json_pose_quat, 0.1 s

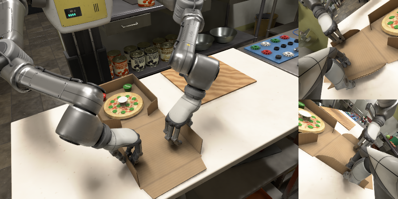R 746 -95 27, 0 0 -100, -2 100 0, 0, tips 17 38 133, 23 51 134, 5 51 134, -11 51 131. L 745 99 29, -3 13 -99, -18 97 13, 52, tips 13 -14 134, 25 -82 136, 6 -84 135, -11 -78 131. Base. Camera 1192 -208 579, -73 34 -60, 47 88 -8
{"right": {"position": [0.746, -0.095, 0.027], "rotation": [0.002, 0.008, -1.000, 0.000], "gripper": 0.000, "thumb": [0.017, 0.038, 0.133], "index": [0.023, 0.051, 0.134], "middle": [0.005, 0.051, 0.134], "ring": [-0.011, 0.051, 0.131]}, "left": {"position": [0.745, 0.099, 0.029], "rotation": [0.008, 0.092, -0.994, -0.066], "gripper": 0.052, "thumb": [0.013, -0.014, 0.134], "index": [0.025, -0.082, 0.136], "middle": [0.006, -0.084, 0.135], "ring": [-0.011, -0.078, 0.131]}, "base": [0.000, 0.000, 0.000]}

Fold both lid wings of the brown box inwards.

{"right": {"position": [0.746, -0.094, 0.027], "rotation": [0.000, 0.007, -1.000, 0.000], "thumb": [0.019, 0.068, 0.119], "index": [0.020, 0.034, 0.126], "middle": [0.005, 0.044, 0.130], "ring": [-0.011, 0.047, 0.129]}, "left": {"position": [0.743, 0.081, 0.039], "rotation": [0.001, 0.092, -0.996, 0.002], "gripper": 0.038, "thumb": [0.014, -0.024, 0.133], "index": [0.024, -0.079, 0.136], "middle": [0.006, -0.083, 0.135]}}
